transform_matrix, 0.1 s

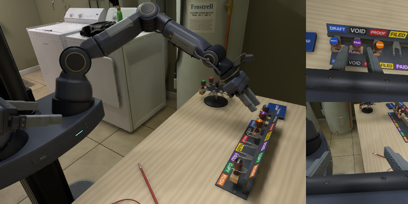R 293 -78 267, 12 88 -45, 99 -11 5, 110. L 675 438 118, 72 -3 -70, -5 -100 0, 36. Camera 745 -271 512, -50 71 -49, 83 55 -6
right matrix: 0.005 0.992 0.124 0.293 0.454 -0.113 0.884 -0.078 0.891 0.052 -0.451 0.267; gripper: 0.110
left matrix: 0.696 -0.045 0.716 0.675 -0.033 -0.999 -0.031 0.438 0.717 -0.003 -0.697 0.118; gripper: 0.036

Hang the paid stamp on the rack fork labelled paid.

right matrix: 0.004 0.992 0.124 0.294 0.453 -0.113 0.884 -0.078 0.891 0.053 -0.450 0.267
left matrix: 0.697 -0.045 0.716 0.689 -0.034 -0.999 -0.030 0.438 0.717 -0.003 -0.697 0.105
